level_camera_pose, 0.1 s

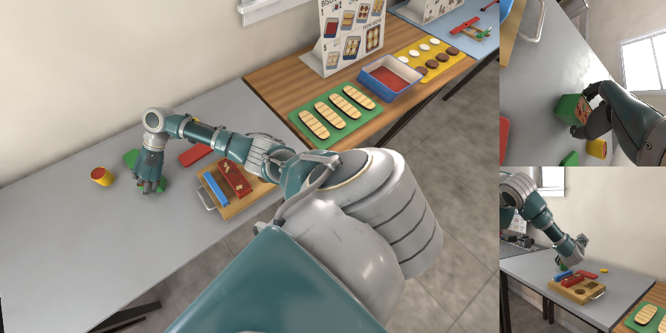R -329 639 286, -48 88 -1, 4 0 -100, 58, tips 15 10 124, 24 83 126, 6 84 125, -10 41 66, -21 39 60. Base. Camera 687, 0 88 47, 100 0 0
R418660321452588499504500400058t500500500i500500500m500500500r500500500l500500500 B500500500

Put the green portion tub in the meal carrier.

R418660321452588499504500400051t500504500i500495500m500495500r500500499
